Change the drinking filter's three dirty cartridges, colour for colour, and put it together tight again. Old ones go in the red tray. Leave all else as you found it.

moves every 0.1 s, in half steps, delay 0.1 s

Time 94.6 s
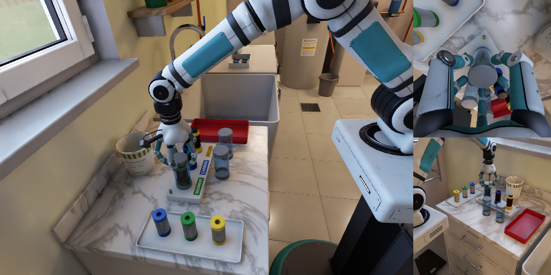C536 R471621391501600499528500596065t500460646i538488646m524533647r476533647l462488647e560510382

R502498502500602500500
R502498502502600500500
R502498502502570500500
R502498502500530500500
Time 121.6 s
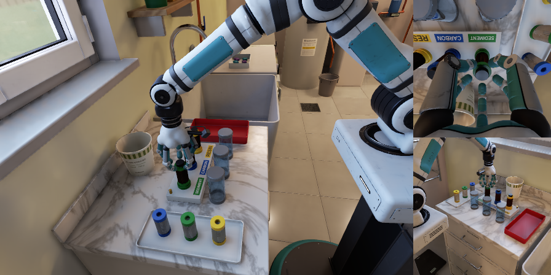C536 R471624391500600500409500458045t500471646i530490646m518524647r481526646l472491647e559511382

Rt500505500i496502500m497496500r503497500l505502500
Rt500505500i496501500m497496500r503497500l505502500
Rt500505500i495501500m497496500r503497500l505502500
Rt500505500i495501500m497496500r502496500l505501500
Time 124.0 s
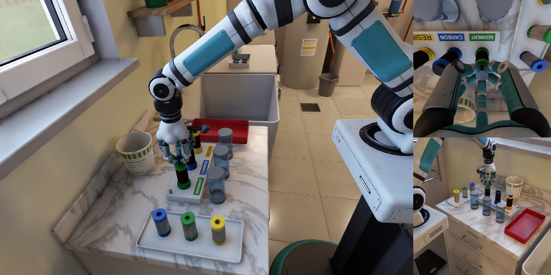C536 R471620391500600500409500458022t500481646i518494646m511515646r488516646l482494646e561509382

R504486498
R504472492500502500500
R508466478500504500500
R510470464498508500500
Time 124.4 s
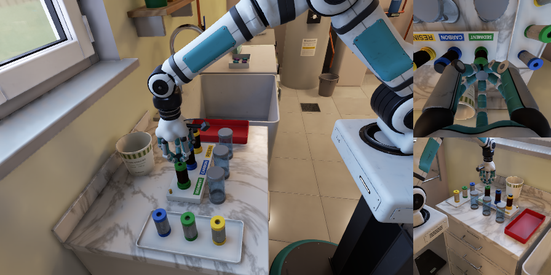C536 R471616390500600500409500459022t500481646i518494646m511515646r488516646l482494646e562508382

R512484450498510500500
R514502440500512500500
R515516428500514500500
R517520416500518500500i480508488m484480485
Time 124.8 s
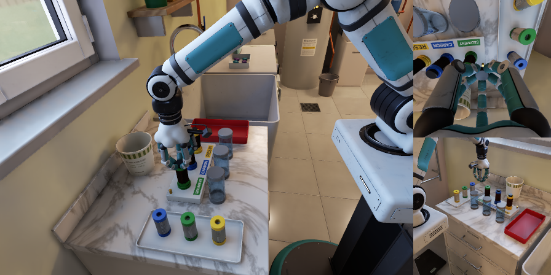C536 R473615377500600500406500467022t500481646i518494646m511515646r488516646l482494646e564506378

R519522412500518500500
R519524412498518500500
R519522416498518500500
R517520426500516500500
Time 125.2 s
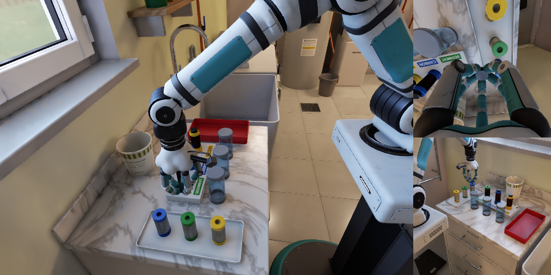C536 R476620358500600500402500481022t500481646i518494646m511515646r488516646l482494646e564506370

R514514444500512500500
R510508464498508500500
R506502484
hold
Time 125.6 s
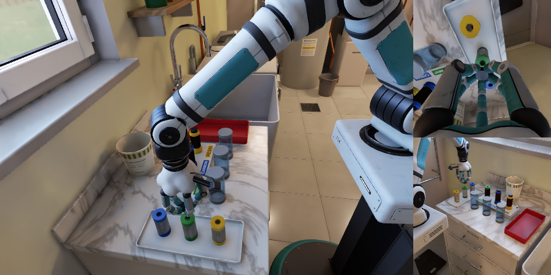C536 R479623346500600500401500489022t500481646i518494646m511515646r488516646l482494646e564507365

Rm484479484r513483488l523509485
hold
R502500502
R500510502
R500524504
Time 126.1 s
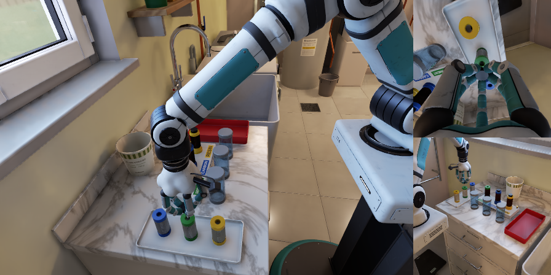C536 R479623346500600500401500489022t500481646i518494646m511515646r488516646l482494646e564507364

R500530504
R502530504
R504522502
R504514502
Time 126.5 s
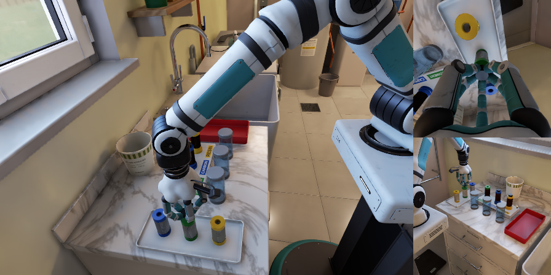C536 R478630346500600500401500489022t500481646i518494646m511515646r488516646l482494646e561510364

hold
R502500502
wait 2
R502500502t500508497i490504495m491489493r507491495l512505494
Rt500501500i499500500m500499500r500499500l501500500
Rt500499500i501500500m500501500r500501500l499500500
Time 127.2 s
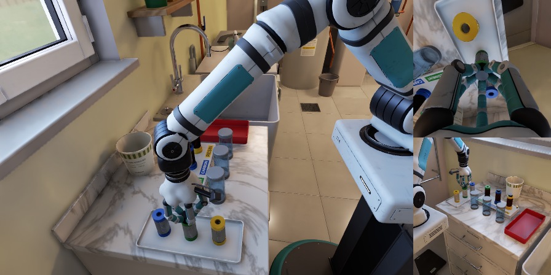C536 R478632346500600500401500489023t500481646i518494646m511516647r488516646l481494647e560511364

R502498502
Rt500499499i500500499m500500499r500500499l500500499
R502496502i501500499m500500499r500500499l499500499
R502494502t500495499i505498499m503504499r497504499l495499499
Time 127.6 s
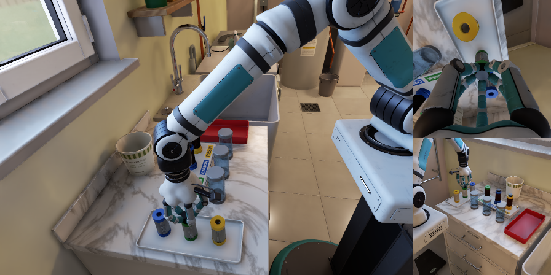C536 R478632346500600500401500489027t500479646i520494646m512517647r487518646l479493647e560511364

R504488502t500491500i510497500m506508500r494508500l491497500
R504478502t500489501i511496501m508511500r493510500l489496500
R502466504t500488501i512496501m508510501r493510501l489496501
R500450514500498500500t500490500i510497500m506508500r494508500l491497500
